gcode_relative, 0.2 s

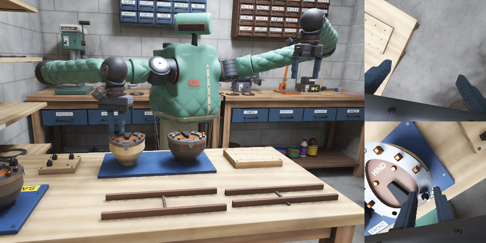R 577 -579 946, 0 0 -100, -65 -76 0, 28. L 734 147 1141, 0 0 -100, 0 100 0, 110. Base. Camera 1479 -758 1198, -87 42 -24, 43 90 2

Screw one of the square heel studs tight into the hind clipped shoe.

T1 G91 G1 X0.4 Y0.0 Z0.1 A0.0 B0.1 C6.8 S27.9
